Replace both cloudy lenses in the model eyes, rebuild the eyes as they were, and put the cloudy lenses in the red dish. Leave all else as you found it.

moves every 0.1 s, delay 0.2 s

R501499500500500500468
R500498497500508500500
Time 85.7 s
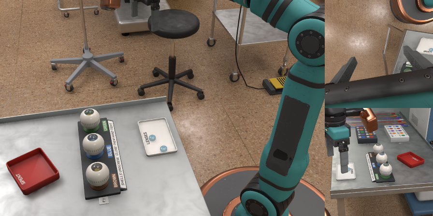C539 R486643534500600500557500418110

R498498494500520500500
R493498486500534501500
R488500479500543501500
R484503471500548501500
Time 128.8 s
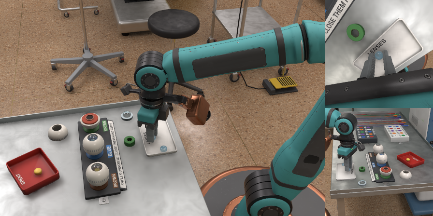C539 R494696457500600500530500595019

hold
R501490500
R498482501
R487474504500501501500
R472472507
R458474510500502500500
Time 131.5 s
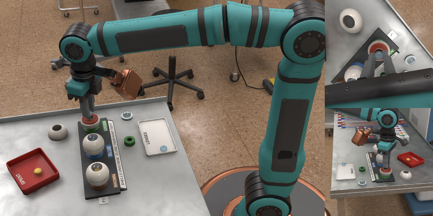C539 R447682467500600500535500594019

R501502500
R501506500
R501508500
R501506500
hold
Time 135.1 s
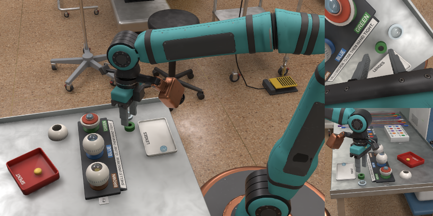C539 R476689469500600500539500592044

hold
hold
R501506500
R501513500
R501519500
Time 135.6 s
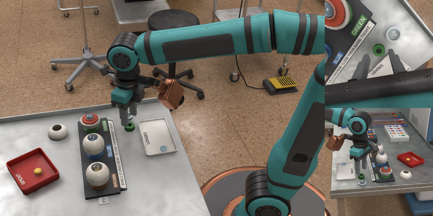C539 R476690470500600500540500592044

R501518500
R502513500
R501507500
hold
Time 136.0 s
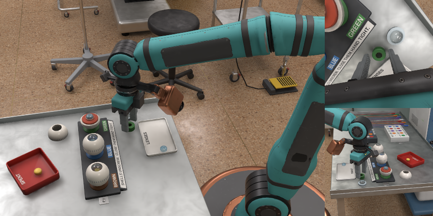C539 R476696470500600500540500592044

hold
hold
R501499500500500500484
hold
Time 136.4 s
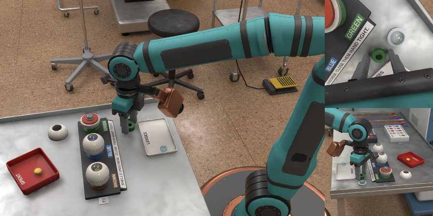C539 R476697470500600500540500592044

hold
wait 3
R501490500
R499480500
R488468499500499500500
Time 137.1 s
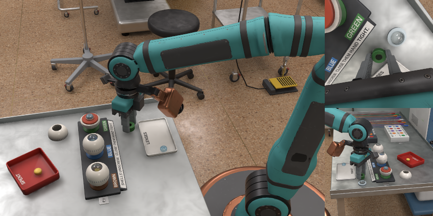C539 R476697470500600500540500592031

R473462498500498500500
R457461497500497500500
R447464496500497500500
R443470495500497500500
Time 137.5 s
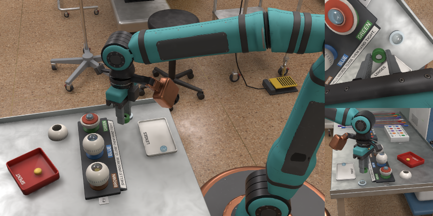C539 R469685469500600500538500592031

R446478495500497500500
R459492496
R475503498
R490507499
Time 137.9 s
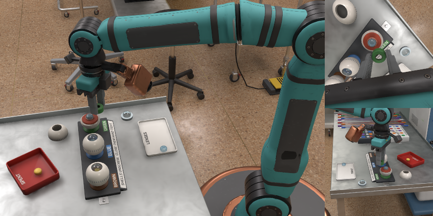C539 R450677467501600500535499594031

R498504499
hold
hold
R501499500
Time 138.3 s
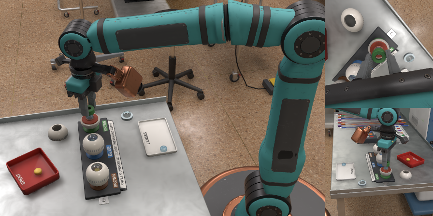C539 R447679467500600500535500594031

R501500500
R501508500
R501515500
R501516500
R501510500
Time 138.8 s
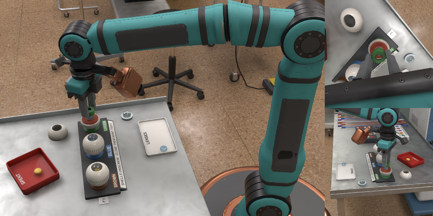C539 R447682467500600500535500594031

hold
R502500500500500501512
hold
hold
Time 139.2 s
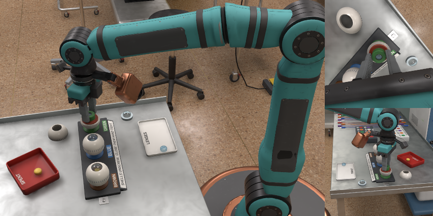C539 R447685467500600500535500594031

hold
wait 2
R501490499
R503482501500500500506
R515478508500502500500
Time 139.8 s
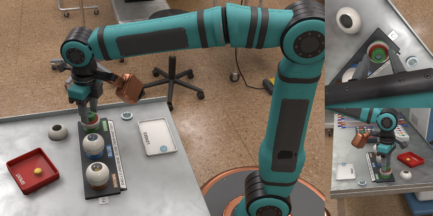C539 R447685467500600500535500594043

R530482517500504500500
R545492526500507500500
R553502530500509500500
R554515531500510500500
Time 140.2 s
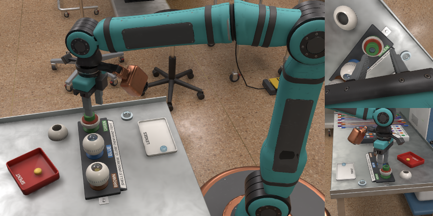C539 R453679470500600500538500593049

R549523528500509500500
R535526520500506500500
R521524512500504499500
R508516505
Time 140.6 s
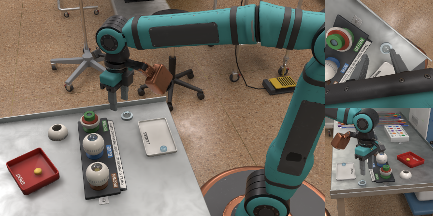C539 R471685482499600499548501588049

hold
hold
hold
R502507499
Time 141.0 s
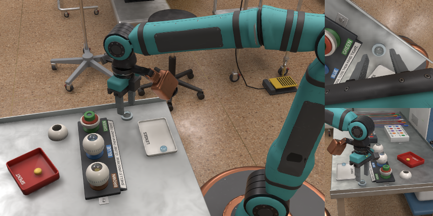C539 R473690483500600500550500587049

R502515499
R501521500
R501519500
R501513500
R501507500
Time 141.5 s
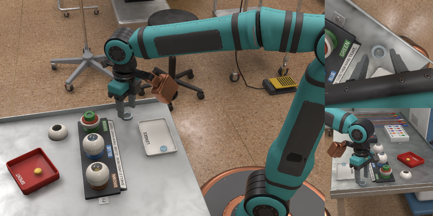C539 R473695483500600500549500587049

hold
hold
hold
R501499500500500501484
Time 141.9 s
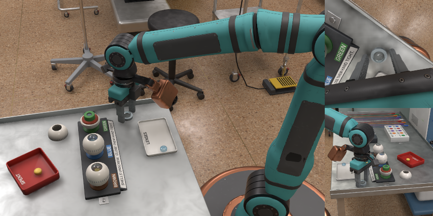C539 R473698483500600500549500587049

hold
hold
hold
hold
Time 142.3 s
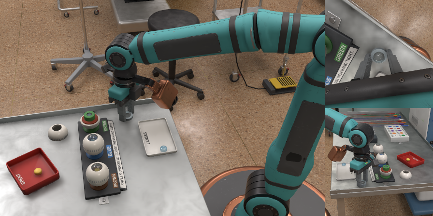C539 R473698483500600500550501587036

hold
R502490499
R500480498
R490466493500498500500
R478458486500495500500
R463457478500493500500
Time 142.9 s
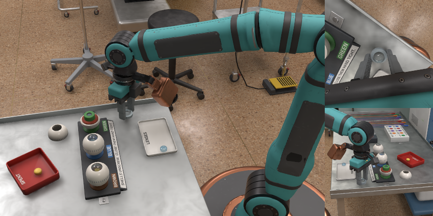C539 R473694483500600500549501587036

R454462472500491500500
R449470469500491500500
R449478468500491500500
R461492476500493500500
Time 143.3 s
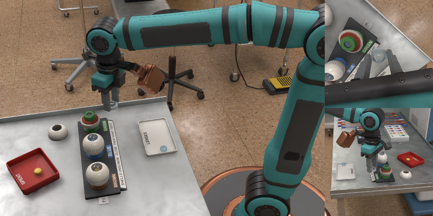C539 R460681475500600500542500591036

R476504484
R491509493
R498505497
hold
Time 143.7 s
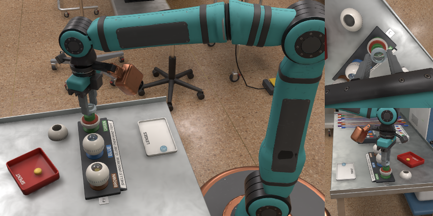C539 R448679467501600500535499594036

hold
R501505500
R501510500
R501511500
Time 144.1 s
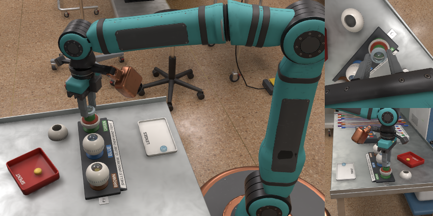C539 R447680467500600500535500594036

R501508500
hold
R502500500500500501513
hold
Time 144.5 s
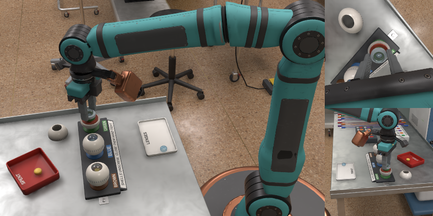C539 R447683467500600500535500594036

hold
R501499500500500500500
hold
hold
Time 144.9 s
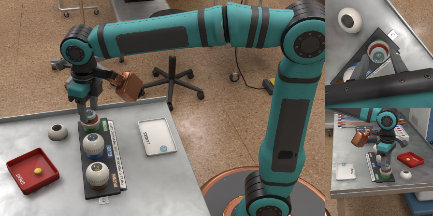C539 R447683467500600500535500594049

R501490500
R500481499500500500522
R492473497500499500500
R480474495
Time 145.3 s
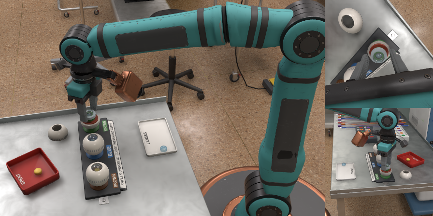C539 R447682467500600500535500594049

R463487492500498500500
R451505490500497500500
R448524489500497500500
R453534490500497500500
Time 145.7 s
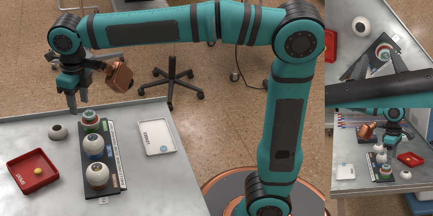C539 R439675465500600500534500594061

R469534492
R484527496500499501500
R495516498
hold
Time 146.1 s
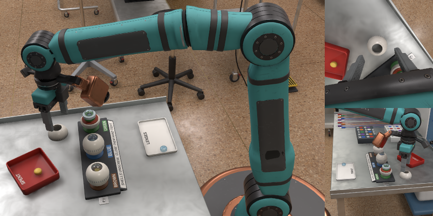C539 R424686462501600500531500595071

hold
hold
hold
R502507500
R502516500
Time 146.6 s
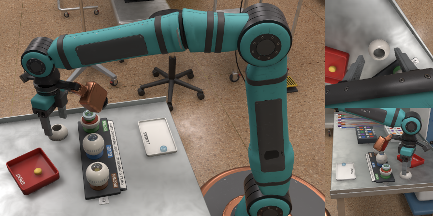C539 R423690462500600500531500595071

R502521500
R501519500
R501513500
R501507500
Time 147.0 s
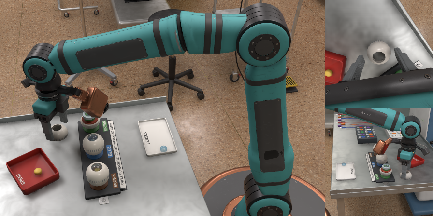C539 R423696462500600500531500595071

hold
hold
R501498500500500500477
hold
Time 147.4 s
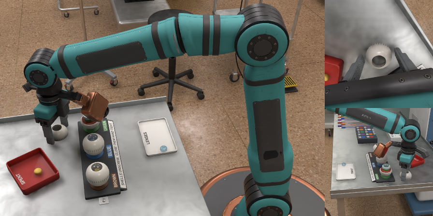C539 R423698462500600500531500595071

hold
hold
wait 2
R502490500
R502480500
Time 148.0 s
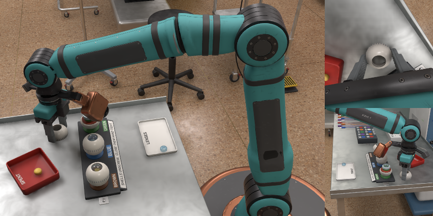C539 R423698462500600500531500595057

R504465500
R508454501
R518449503
R528450505500501500500
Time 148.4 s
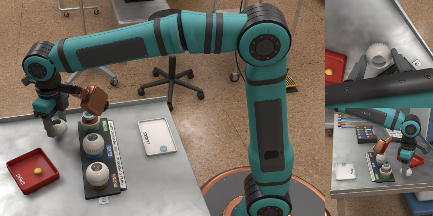C539 R424691462500600500531500595057

R541460508500502500500
R549472509500503500500
R550492510500503500500
R545507508500503500500
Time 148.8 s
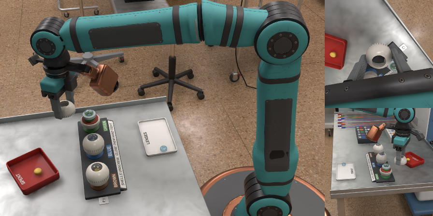C539 R433675464500600500532500595057

R530518506
R516519503
R506513501
hold
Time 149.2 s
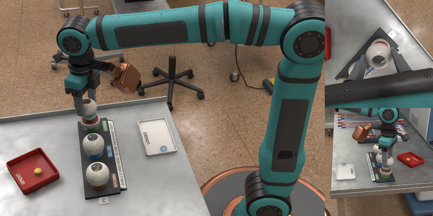C539 R447678467499600500535500594057

hold
hold
R501505499
R501512499
R501515499
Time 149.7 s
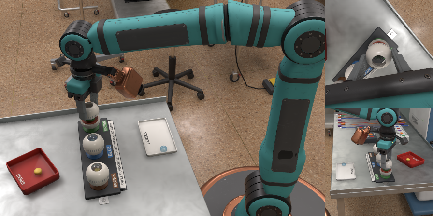C539 R447680467500600500535500594057

R501512500
R501507500
R501504500500503500500
R502501500500519500500
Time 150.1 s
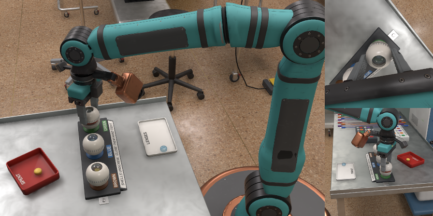C539 R447685467500600500535500594057

R501500500500538500500
R501500500500556500500
R501500500500564500500
R501500500500568500500
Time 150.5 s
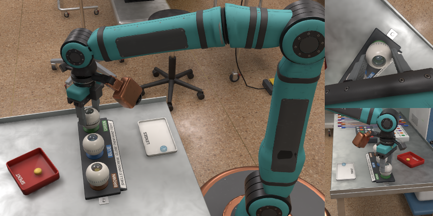C539 R447686467500600500551500586057

R501500500500569500500
R501500500500570500500
R501500499500570500500
R501500499500570500500
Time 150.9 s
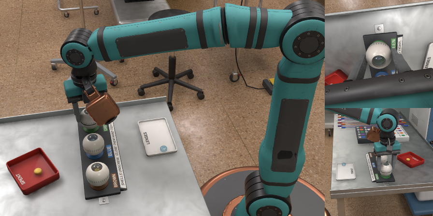C539 R447686467500600500599500515057

R501500500500570500500
R501500500500570500500
R501500500500570500500
R501500500500570500500
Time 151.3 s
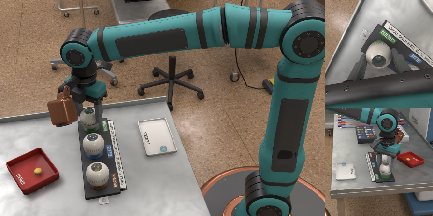C539 R447686467500600500584500446057

R501500499500570501500
R501500499500570501500
R501500499500570501500
R501500500500570500500
